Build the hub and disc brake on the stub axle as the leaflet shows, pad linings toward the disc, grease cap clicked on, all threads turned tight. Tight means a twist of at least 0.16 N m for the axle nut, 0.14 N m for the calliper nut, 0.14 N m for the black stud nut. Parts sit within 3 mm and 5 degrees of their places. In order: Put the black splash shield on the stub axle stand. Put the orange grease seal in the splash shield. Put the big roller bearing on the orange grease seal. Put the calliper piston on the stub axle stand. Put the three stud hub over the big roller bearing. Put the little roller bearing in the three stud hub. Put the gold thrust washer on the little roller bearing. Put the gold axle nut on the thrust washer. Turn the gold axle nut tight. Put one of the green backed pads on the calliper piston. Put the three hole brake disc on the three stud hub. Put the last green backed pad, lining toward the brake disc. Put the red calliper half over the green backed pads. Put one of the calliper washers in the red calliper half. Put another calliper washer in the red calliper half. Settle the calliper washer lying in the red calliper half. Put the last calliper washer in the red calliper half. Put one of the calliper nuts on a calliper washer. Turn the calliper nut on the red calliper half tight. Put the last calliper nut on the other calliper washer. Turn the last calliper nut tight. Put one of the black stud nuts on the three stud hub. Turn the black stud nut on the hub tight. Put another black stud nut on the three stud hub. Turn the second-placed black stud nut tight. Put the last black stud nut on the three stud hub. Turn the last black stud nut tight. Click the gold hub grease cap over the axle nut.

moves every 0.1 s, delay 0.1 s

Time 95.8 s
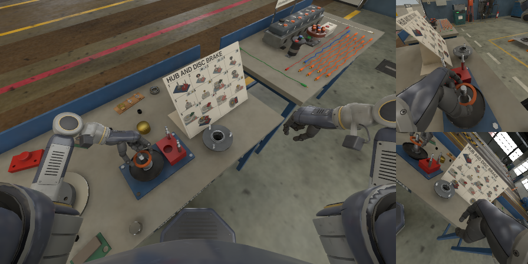C557 R577611319500600500429500571006t515532624i515563625m506543574r490540566l479540559e605609245 L446636308534585459423499436040t515492624i515417625m507457573r490460564l479460558e398614241 E500557

L500524499e507506496
L500513499
hold
hold
hold
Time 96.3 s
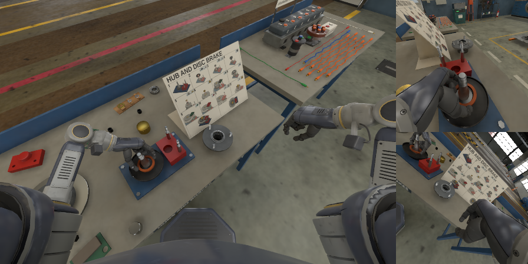C557 R577611319500600500429500571006t515532624i515563625m506543574r490540566l479540559e605609245 L446646308534585459423499436042t515493624i515416625m507457573r490460564l479460558e401617239 E500557

L499500500
L498500501
L499502500500500501500
L499505499
L500507499
L500506499
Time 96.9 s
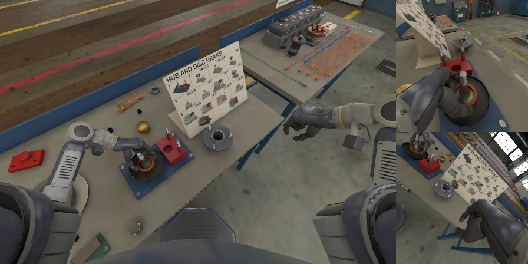C557 R577611319500600500429500571006t515532624i515563625m506543574r490540566l479540559e605609245 L446647309533585459423498436042t515493624i515416625m507457573r490460564l479460558e401617240 E500557

L500504499
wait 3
Lt499498500i500502500
L500500499t499500500i500501500
L500499499t500502500i500498500
L500498499t500503500i500497500
